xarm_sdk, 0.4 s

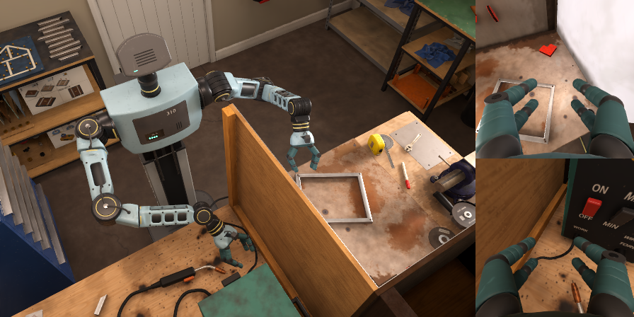R 598 68 149, 66 34 -67, 46 -89 0, 55, tips 19 -36 131, 19 36 131, -19 36 131, -19 -36 131. L 444 408 273, 67 -24 -70, -34 -94 0, 52, tips 19 34 131, 19 -34 131, -19 -35 131, -19 35 131. Base. Camera 1044 -159 1454, -52 25 -82, 46 89 -2
right.set_servo_cartesian([598.4, 68.3, 149.1, -179.9, -48.0, 27.3])
right.set_gripper_position(420)
right.move_thumb(18.8, -35.6, 130.8)
right.move_index(18.6, 35.8, 131.3)
right.move_middle(-18.6, 35.5, 131.0)
right.move_ring(-18.6, -35.6, 131.0)
left.set_servo_cartesian([444.3, 407.9, 273.3, 179.9, -45.2, -20.0])
left.set_gripper_position(392)
left.move_thumb(18.6, 34.1, 131.0)
left.move_index(18.6, -33.6, 130.9)
left.move_middle(-18.6, -34.7, 131.1)
left.move_ring(-18.6, 34.6, 131.2)
base.move(0.0, 0.0, 0.0)

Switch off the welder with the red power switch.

right.set_servo_cartesian([560.3, 36.7, 164.9, -180.3, -45.1, 34.3])
right.set_gripper_position(418)
right.move_thumb(18.8, -35.5, 130.7)
right.move_index(18.6, 35.1, 131.3)
right.move_middle(-18.6, 35.6, 131.0)
right.move_ring(-18.6, -35.5, 130.8)
left.set_servo_cartesian([443.4, 407.5, 273.8, 180.0, -45.3, -20.1])
left.set_gripper_position(394)
left.move_thumb(18.6, 34.3, 131.0)
left.move_index(18.6, -33.8, 130.8)
left.move_middle(-18.6, -35.1, 131.0)
left.move_ring(-18.6, 34.4, 131.3)
